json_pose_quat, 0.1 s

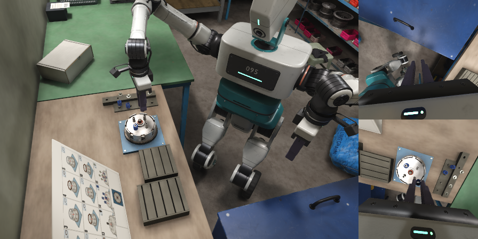R 445 -307 131, -1 0 -100, -58 -82 1, 17. L 400 249 206, 0 0 -100, 99 -17 0, 20. Base. Camera 989 171 855, -58 -33 -74, -54 84 5
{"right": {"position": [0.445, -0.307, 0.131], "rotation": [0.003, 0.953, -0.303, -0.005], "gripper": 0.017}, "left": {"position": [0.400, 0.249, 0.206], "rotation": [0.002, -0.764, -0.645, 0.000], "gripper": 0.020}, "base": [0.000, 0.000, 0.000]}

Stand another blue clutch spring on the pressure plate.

{"right": {"position": [0.474, -0.272, 0.130], "rotation": [0.000, 0.937, -0.348, -0.002], "gripper": 0.000}, "left": {"rotation": [0.001, -0.764, -0.645, 0.001]}}
